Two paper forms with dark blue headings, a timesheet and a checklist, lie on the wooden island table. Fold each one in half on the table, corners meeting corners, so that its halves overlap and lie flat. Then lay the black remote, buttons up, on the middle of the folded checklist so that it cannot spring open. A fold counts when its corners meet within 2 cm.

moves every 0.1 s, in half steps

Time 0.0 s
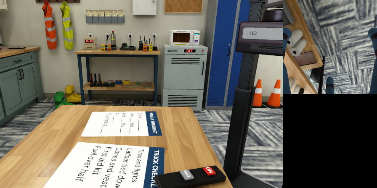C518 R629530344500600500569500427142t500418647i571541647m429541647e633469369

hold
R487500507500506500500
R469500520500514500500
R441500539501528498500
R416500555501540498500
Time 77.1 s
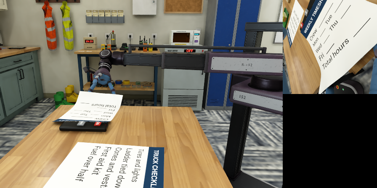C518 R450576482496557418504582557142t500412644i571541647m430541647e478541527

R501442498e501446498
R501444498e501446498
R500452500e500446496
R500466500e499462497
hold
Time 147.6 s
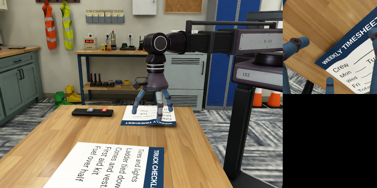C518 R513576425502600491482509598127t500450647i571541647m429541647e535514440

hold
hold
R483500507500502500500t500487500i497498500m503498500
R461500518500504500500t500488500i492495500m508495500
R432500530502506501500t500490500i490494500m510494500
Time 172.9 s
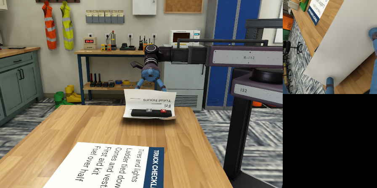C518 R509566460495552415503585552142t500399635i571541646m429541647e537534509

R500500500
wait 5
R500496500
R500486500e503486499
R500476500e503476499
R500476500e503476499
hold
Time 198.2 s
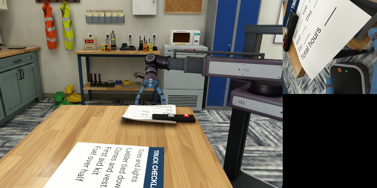C518 R511589496496563423504577563142t500399636i571541646m429541646e537549535

R500560500e500554500
R500558500e500554500
R500554500e501554503
R500544500e500552504
R500530500e500536504
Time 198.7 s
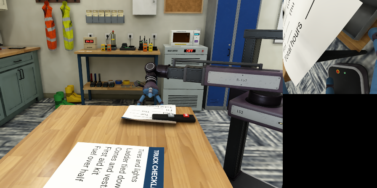C518 R511600496496562422504578562142t500399636i571541646m429541646e537561535

Re501518503
hold
hold
R500500479
R498500456
R498500440
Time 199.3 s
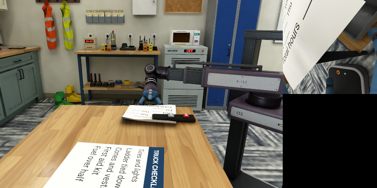C518 R511601493496562422504579562142t500399636i571541646m429541646e537563533

R497500437
R497498437
R498498440
R498498461
hold
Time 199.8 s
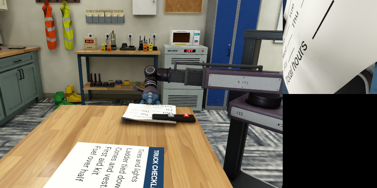C518 R511601480496562422503579562142t500399636i571541646m429541646e537563522

R499500497
hold
hold
R500498500
R500492500e502494501
R500478500e502480501
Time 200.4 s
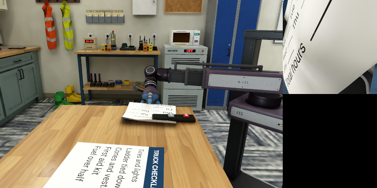C518 R510601480496562421504579562142t500399636i571541646m429541646e537563522

R500460500e502462501
R500444500e504450502
R500432500e502446505
R500430500500500500500e503446506
R500432500e503446504
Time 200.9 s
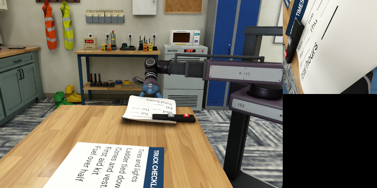C518 R510588480496560420503580560142t500399636i571541646m429541646e537553522

R501436498e504446502
R500438500e502446501
R500440500e502446501
R500442500e503446499
R500452500e502446496
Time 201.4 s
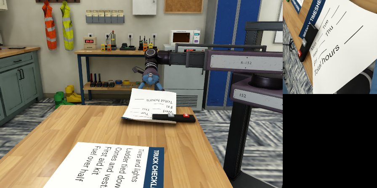C518 R511576480496560420503580560142t500399636i571541646m429541646e537540522

R500468500e502462496
R500484500
hold
hold
R499498484
R499496468497502501500
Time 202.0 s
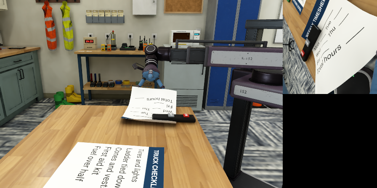C518 R510573479496562421504579561142t500399636i571541646m429541646e537535521

R498494456
R499492454495500502500
R498488456493500501500
R498484461491500500500
R499488472
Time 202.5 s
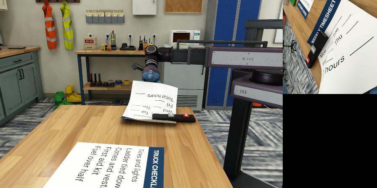C518 R510571470495558419503581558142t500399636i571541646m429541646e538535514

R500492487496500500500
hold
hold
hold
hold
R500490500e500490500
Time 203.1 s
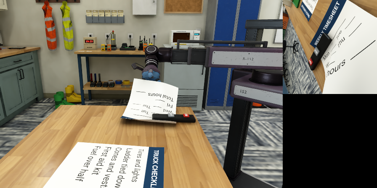C518 R510570468495556418503583556142t500399636i571541646m429541646e538535514

R500474500e500472500
R500458500e500458500
R500452500e500452500
R500460500e500460500
Re500476500
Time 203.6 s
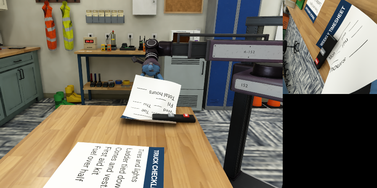C518 R510562468495557418503582556142t500399636i571541646m429541646e538528514

R500492500
hold
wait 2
R501514523509500500500
R500528547518500500500
R501534566523500499500
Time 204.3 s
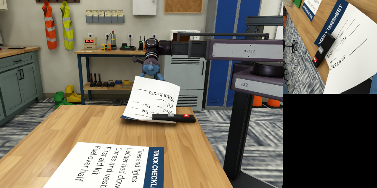C518 R510564471495560420503580560142t500399636i571541646m429541646e538527515

R502532573521498500500
R504524574516498499500
R502518573512500499500
R502510551
R500504525
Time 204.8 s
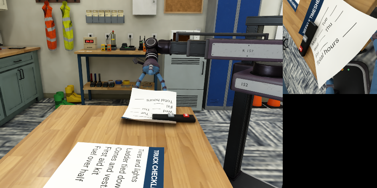C518 R511569487496568427504573568142t500399636i571541646m429541646e538527525

hold
hold
R500500500
R500496500
R500482500e500482500
R500464500e500464500
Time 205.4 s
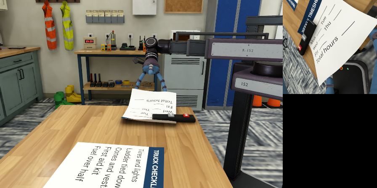C518 R511568488496569428504572569142t500399636i571541646m429541646e538526525

R500448500e499452502
R500444500e499446502
R500450500e500450500
R500466500e498466499
hold
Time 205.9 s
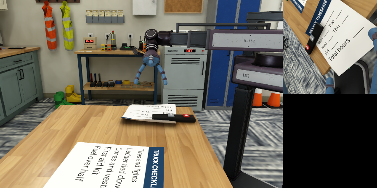C518 R511558488496569428504572569142t500399636i571541646m429541646e538515525

hold
R500502500
hold
hold
hold
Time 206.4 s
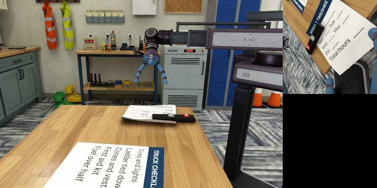C518 R511557488496569428504572569142t500399636i571541646m429541646e538515525

R507512486507500499500t500521510i496498500m504498500
R515524467516500499500t500528511i491495500m508495500
R527538444528500499500t500527508i489494500m511494500
R534548427537500499500i490494500m510494500
R538550419541500499500t500508501i490494500m510494500
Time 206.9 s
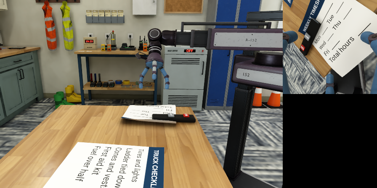C518 R515564478497581441505559581121t500430646i559534647m441534647e541515513

R540548415544500498500t500504500i489494500m510494500
R541544413544500498500t500504500i489494500m510494500
R541538413544500498500t500505500i495498500m509495500
R541532413544500498500t500507500i495498500m504497500
R540526415544500498500t500510500i497498500m503498500
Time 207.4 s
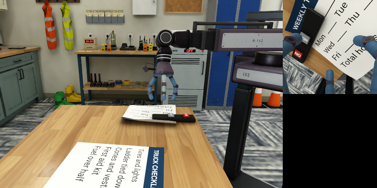C518 R524574460499596471505529596098t500438647i547528647m453527647e549515483

R540520415542500497500t500511500m502499500
R538514416541500499500t500502500i495497500m506497500
R534508427535500498500t500508500i484490498m517491498
R524504445528500499500t500501500i500500501m500501500
R514502469t500503500i499500500m499500500
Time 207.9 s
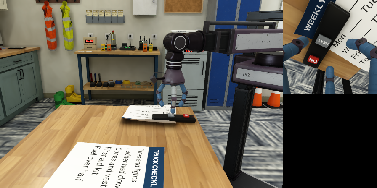C518 R531576445500600499506501600079t500448647i539522647m461523646e555515456

Ri508505501m491505501
R502500496
Ri504502500m497502500
hold
R504500500500498500500
R533500497500496500500
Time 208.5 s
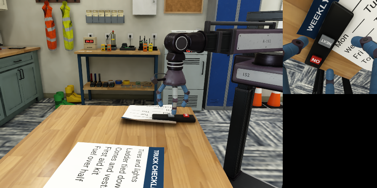C518 R532576444500600500506500600088t500448647i545526647m455526647e555515453

R561500496500494500500
R556498496
R532498499
R507500499
hold
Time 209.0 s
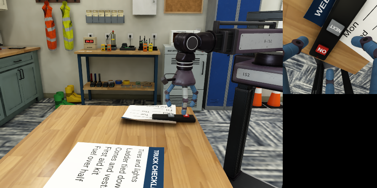C518 R540576443500600500503500600088t500448647i545526647m455526647e564515453

hold
hold
R500510500e498510499
R500526500e498526499
R500544500e498542499
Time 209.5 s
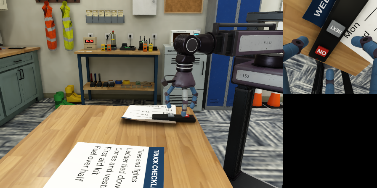C518 R541579443500600500503500600088t500448647i545526647m455526647e563516453

R500552500e498552499
R500548500e498548499
R500532500e498532499
hold
hold
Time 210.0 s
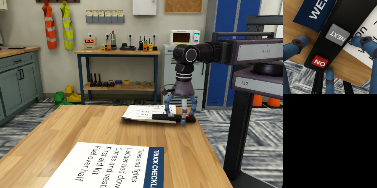C518 R541587443500600500503500600088t500448647i545526647m455526647e563525453

hold
Rt500503500i497499500m503498500
Rt500505500i496498500m504497500
Rt500505500m504497500
Rt500505500i496497500m504497500
Rt500505500i496497500m504498500
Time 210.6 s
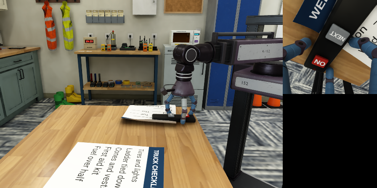C518 R541587443500600500503500600077t500454647i541523647m460523647e563525453

Rt500505500i496497500m504498500
Rt500505500i495497500m505498500
Rt500505500i495498500m504498500
Rt500506500i495498500m504498500
Rt500500499i495497500m504497500
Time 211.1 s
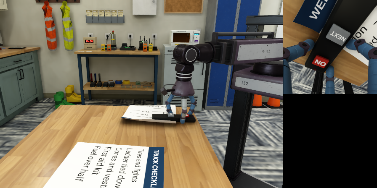C518 R541587443500600500503500600066t500460647i535521647m465521647e563525453

Ri500499500m504497500
Rm504497500
Rm504497500
Rt500505499i493496498m505496498
Rt500512498i484490495m513492496
Rt500519496i477486492m520488492
